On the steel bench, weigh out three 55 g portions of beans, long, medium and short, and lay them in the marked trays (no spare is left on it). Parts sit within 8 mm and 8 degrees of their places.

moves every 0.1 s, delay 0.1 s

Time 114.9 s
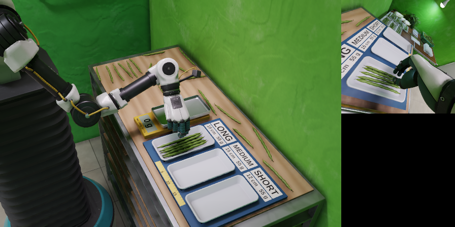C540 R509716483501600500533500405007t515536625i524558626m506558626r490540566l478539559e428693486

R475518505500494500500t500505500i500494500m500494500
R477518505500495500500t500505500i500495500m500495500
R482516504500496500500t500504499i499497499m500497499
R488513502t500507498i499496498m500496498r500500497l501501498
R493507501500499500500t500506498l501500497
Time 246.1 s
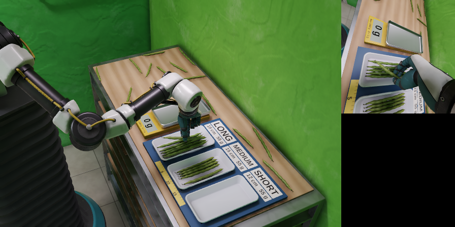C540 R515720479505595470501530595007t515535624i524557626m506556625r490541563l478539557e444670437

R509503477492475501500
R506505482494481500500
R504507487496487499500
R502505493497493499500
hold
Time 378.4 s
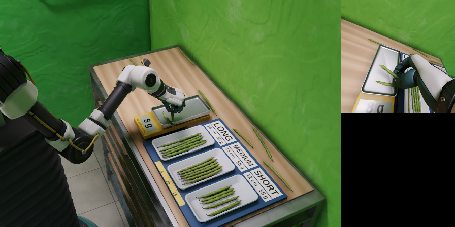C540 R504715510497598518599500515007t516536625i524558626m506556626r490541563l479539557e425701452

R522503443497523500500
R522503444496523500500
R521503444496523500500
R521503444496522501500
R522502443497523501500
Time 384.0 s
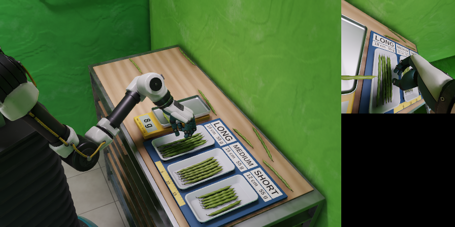C540 R510718487500599485600499497015t516532625i524562625m506562626r490541566l478539559e431700444

R476495550497475500500
R478497543497479500500
R483502533498484499500
R488507523499489499500
R493508512500493500500
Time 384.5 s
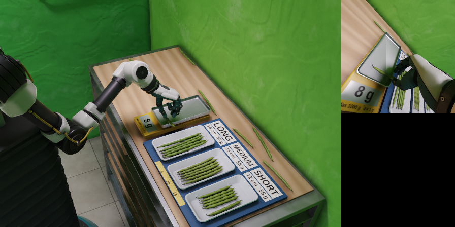C540 R499718510508598481594500535015t516532625i524562625m506562626r490541566l478539559e418700462

R496504504
hold
hold
hold
R499505500t499498500i500502500m500502500
R499511500
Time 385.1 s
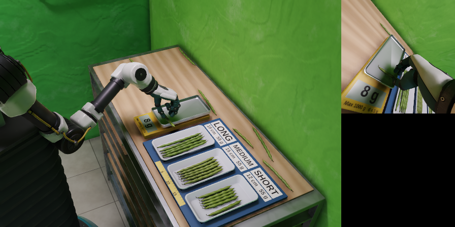C540 R498720512508598481592500539015t516532625i524562625m506562626r490541566l478539559e416701463

R499511500
R499507500
R498504500
hold
hold
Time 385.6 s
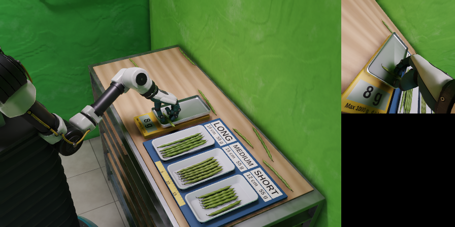C540 R498725512508598481592500539019t515530625i524564626m507564626r490541566l478539559e415701461

hold
Rt500507500i500495500m500494500
hold
Rt500507500i500494500m500493500
Rt500506499i500494499m500493499
R499498500t500501499i500494500m500498499
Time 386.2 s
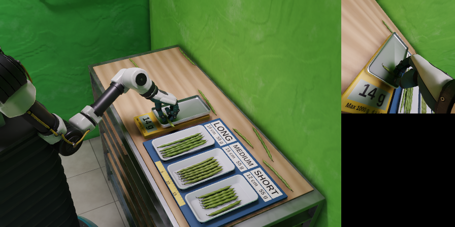C540 R498725512508598481592500539007t515536625i524558626m507557626r490541566l478539559e415701461

Rt500505498i499499499m500497498l501500499
R501492496500498500500r500500498l501500498
R503481491500494501500t501506499
R509478479500487504500m499498499r500500498l500500498
R516485465499479506500
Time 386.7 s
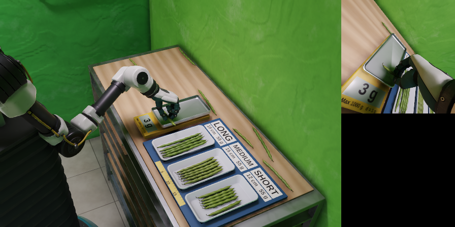C540 R499720509508598482589501545007t515536625i524558625m507557626r491541564l479539558e417701460

R520494457498474507500
R521497455498472508500
R520499454497471509500
R520500454496471508500
R521500454496471508500
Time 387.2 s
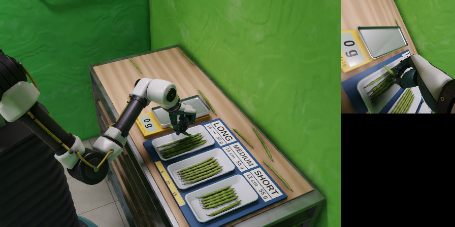C540 R511719485503598479556515581007t515536625i524559625m506557626r491540563l479539557e441695426

R521499454495472507500
R521499453494472506500
R521500453494472506500
R521500455494472505500
R520500456493472503500
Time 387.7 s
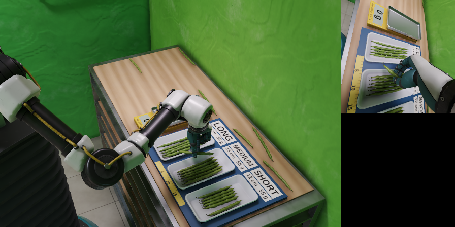C540 R524719457506595470500530595007t515536625i524559625m506557626r491541563l479539557e459671404

R518501459493474502500t499504499i500498500r499500499
R515502464493478502500
R512504471494482501500
R508506480495487500500
R504507488497491500500
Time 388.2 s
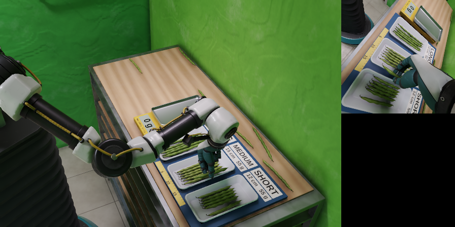C540 R533722439516592464464540585007t514536625i524558626m506557626r490540563l479539557e463669410

R500504495
hold
R498498500
hold
R500498496
R504499487500499499500
